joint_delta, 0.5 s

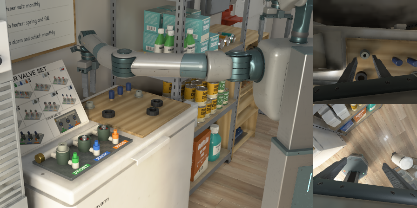R joints 112 35 -81 110 -65 103 -100, 504 -140 1162, 0 0 -100, 0 -100 0, 128. L joints 83 81 -79 67 87 -93 41, 494 773 940, 0 0 -100, 82 -58 0, 54. Torso joints 673. Base. Camera -1382 915 1691, 89 -22 -40, -23 -97 4

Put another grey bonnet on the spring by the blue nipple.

R501500500500501500500500 L476499437498531581501500 B500500500
